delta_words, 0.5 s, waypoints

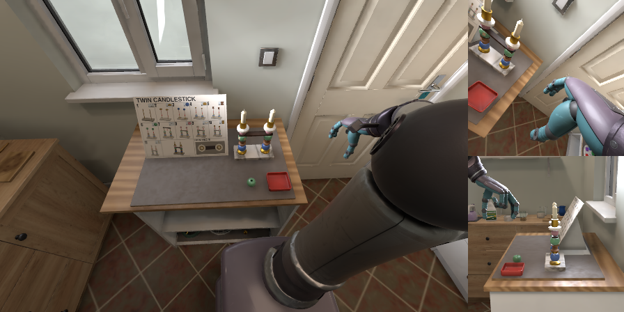R 366 467 422, 0 100 0, -13 0 99, 81, tips 15 -2 124, 23 92 126, 6 96 125, -10 41 66, -21 39 60. Base. Head -4 52. Camera 753, 0 78 62, 100 0 0

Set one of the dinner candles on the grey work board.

R left 146 up 32 away 78 ccw 23 close 42t500522500i500479500m500477500r500500500l500500500 B500500500
